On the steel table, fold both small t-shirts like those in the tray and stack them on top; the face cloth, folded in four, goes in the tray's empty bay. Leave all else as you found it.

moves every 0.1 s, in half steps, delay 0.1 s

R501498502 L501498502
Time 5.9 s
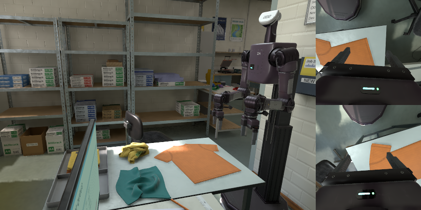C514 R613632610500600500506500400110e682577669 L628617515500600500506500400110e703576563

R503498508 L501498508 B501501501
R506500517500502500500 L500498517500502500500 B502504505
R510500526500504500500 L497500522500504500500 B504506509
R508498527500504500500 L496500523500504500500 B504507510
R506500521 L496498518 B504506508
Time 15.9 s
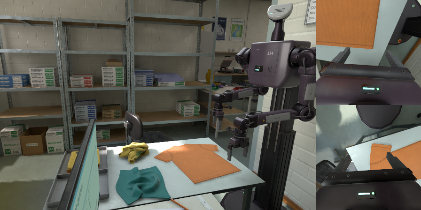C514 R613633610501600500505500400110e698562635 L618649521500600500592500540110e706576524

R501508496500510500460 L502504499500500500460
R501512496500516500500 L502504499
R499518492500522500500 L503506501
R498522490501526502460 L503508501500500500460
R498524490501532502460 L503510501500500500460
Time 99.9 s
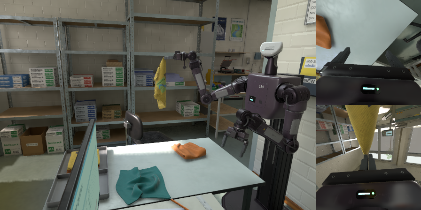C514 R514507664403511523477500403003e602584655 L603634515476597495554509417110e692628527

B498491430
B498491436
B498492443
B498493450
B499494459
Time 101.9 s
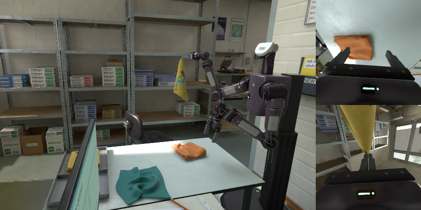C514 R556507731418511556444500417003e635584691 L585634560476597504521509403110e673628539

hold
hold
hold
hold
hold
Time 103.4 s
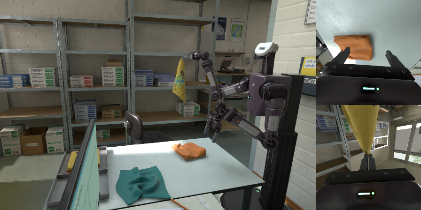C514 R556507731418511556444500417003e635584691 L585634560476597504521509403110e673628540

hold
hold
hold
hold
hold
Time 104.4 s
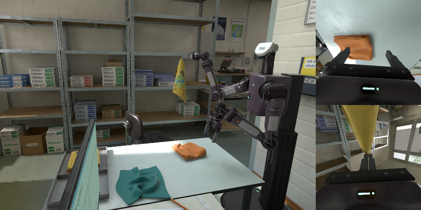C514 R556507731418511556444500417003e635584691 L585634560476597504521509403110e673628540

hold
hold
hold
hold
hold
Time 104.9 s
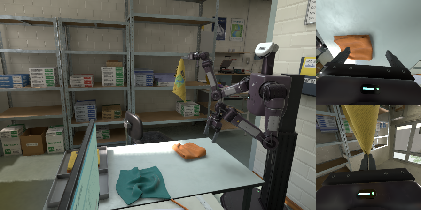C514 R556507731418511556444500417003e635584691 L585634560476597504521509403110e673628540

hold
hold
hold
hold
hold
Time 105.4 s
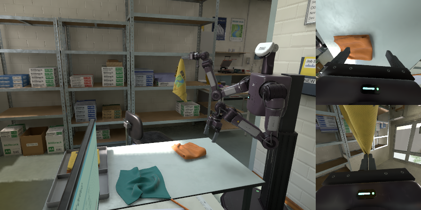C514 R556507731418511556444500417003e635584691 L585634560476597504521509403110e673628540

hold
hold
hold
hold
hold
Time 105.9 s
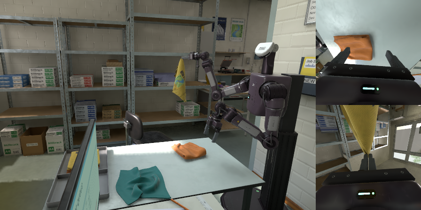C514 R556507731418511556444500417003e635584691 L585634560476597504521509403110e673628540

hold
hold
hold
hold
hold
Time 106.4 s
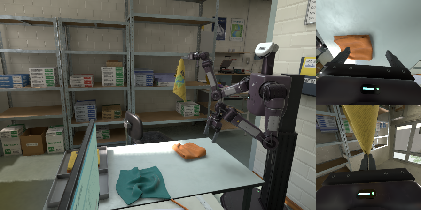C514 R556507731418511556444500417003e635584691 L585634560476597504521509403110e673628540

hold
hold
hold
hold
hold
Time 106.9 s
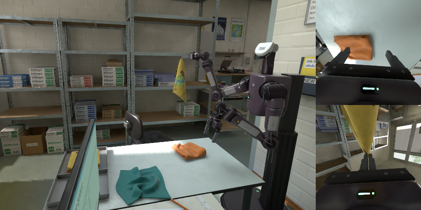C514 R556507731418511556444500417003e635584691 L585634560476597504521509403110e673628540

hold
hold
hold
hold
L501504504
L503510514500498500500
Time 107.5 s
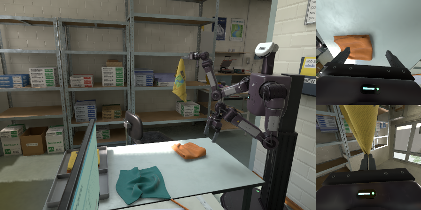C514 R556507731418511556444500417003e635584691 L585634560476597504521509403110e673628540

L503516526499494498500
L504524539497492499500
L504534552497490499500
L505542560497488497500
L504544558497488497500
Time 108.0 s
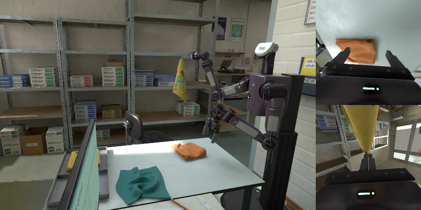C514 R556507731418511556444500417003e635584691 L586641571477597500528506404110e669628532

L503544550497488499500
L503544537497488499500
L501542525499490498500
L499544515499494498500
L500546511
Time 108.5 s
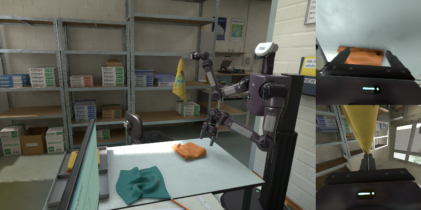C514 R556507731418511556444500417003e635584691 L586654583480598494538503408110e663627529

L498544507
L496542506
L493536505
L492526501
L489514498
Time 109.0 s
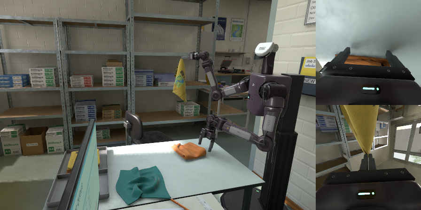C514 R556507731418511556444500417003e635584691 L585665585480598494539502408110e662627528

L483506495
L471500491
L460498489
L453498487
L451498488
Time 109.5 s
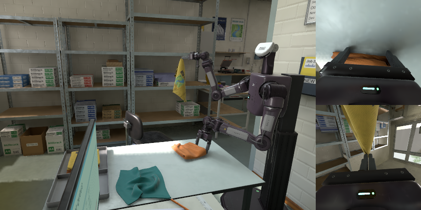C514 R556507731418511556444500417003e635584691 L576667584480598494539502408110e658627532

L453498487499502504500
L455498487498504507500
L455498487498504507500
L453498487498504505500
L454498489498504505500
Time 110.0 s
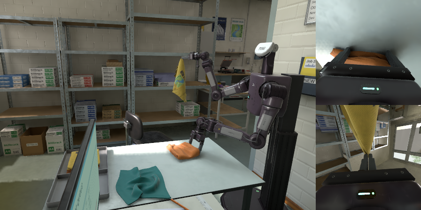C514 R556507731418511556444500417003e635584691 L564667581476597494536503407110e652626534

L454498489498504507500
L453498487498504507500
L453496487498504507500
L454496489498504507500
L455498489498502505500
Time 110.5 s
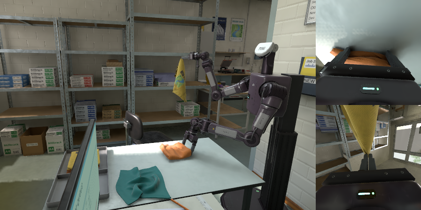C514 R556507731418511556444500417003e635584691 L549667578470595492532502405110e642622535

L462498490498502505500
L472496493
L482498496499502503500
L489498498
hold
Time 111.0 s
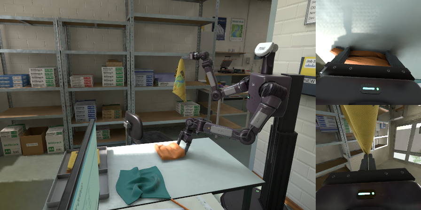C514 R556507731418511556444500417003e635584691 L541667577467594491530502405110e637620536

hold
hold
hold
L497498497
L489498493
L478498491501500502500
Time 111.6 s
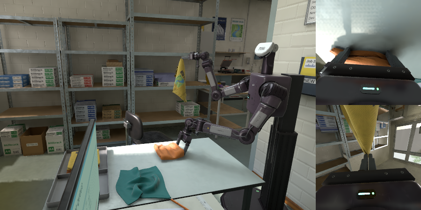C514 R556507731418511556444500417003e635584691 L539666576467594491530502405110e636619536

L469500490499502503500
L460498489499502503500
L455496487
L454498485499500503500
L454498485
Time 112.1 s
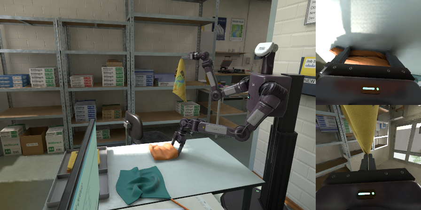C514 R556507731418511556444500417003e635584691 L527667574465593490529501404110e628615539

L454496485499502504500
L455496487
L454498485498502507500
L453496487497500510500
L454496485498500511500
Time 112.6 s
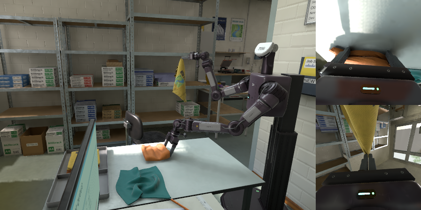C514 R556507731418511556444500417003e635584691 L515667571462592490528501404110e620609541

L455496487498502511500
L454498485496502512500
L455496487496500512500
L461496486497500510500
L468494488499502509500
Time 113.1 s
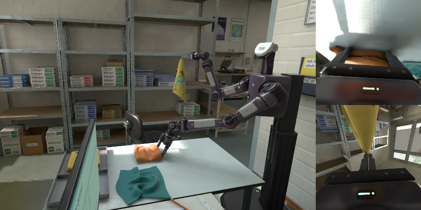C514 R556507731418511556444500417003e635584691 L501667568452587487528501404110e612599544

L478494491498502507500
L489494493
hold
L506496498501500502500
hold
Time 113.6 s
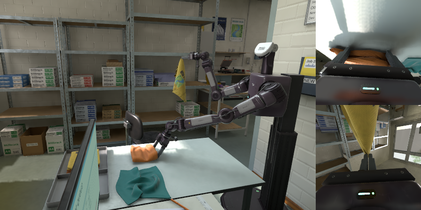C514 R556507731418511556444500417003e635584691 L496666567449585487527501404110e607592548

L507498495
hold
hold
hold
L508496499
L511496502
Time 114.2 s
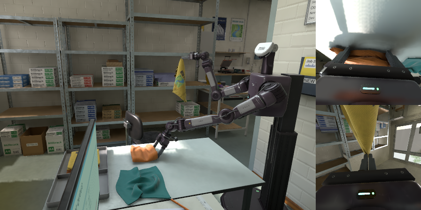C514 R556507731418511556444500417003e635584691 L496666567449585487527501404110e608593548

L518496504
L525494504
L530492502
L537490502e522530473
L540486498498502505500e529536464
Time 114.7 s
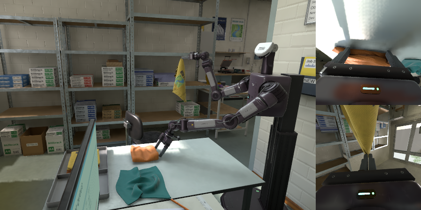C514 R556507731418511556444500417003e635584691 L502665568448585487527501404110e614602541

L541478496493504511500e534538458
L545468494491504512500
L547456489492504513500
L552444485492506513500
L555436482491506512500
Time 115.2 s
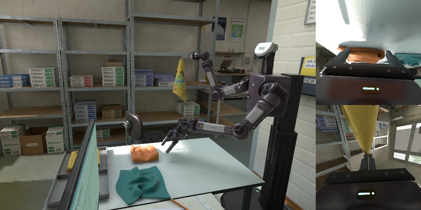C514 R556507731418511556444500417003e635584691 L513656566439578484523497403110e623610529

L552436479493504511500
L548440479495504510500
L535454485495502508500
L519472489
L508486493498500501500
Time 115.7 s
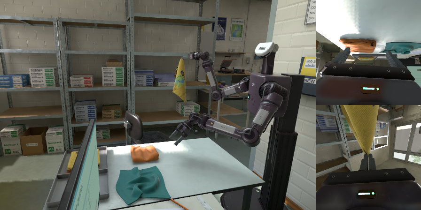C514 R556507731418511556444500417003e635584691 L526641562432571482520494402110e631612512

hold
hold
hold
hold
hold
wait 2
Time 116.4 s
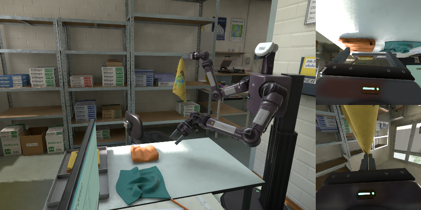C514 R556507731418511556444500417003e635584691 L526641562432571482520494402110e631612512

hold
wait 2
B500500506
B499500520
B497500536
B496501550
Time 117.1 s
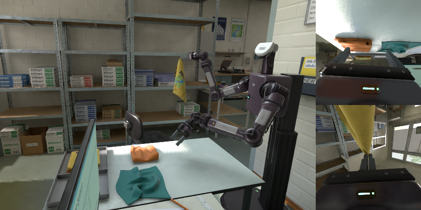C514 R550508726416511552447500415003e632584689 L527640555433571479524493403110e634611510

B495501560
B495501566
B495500568
B495500565
B495501559
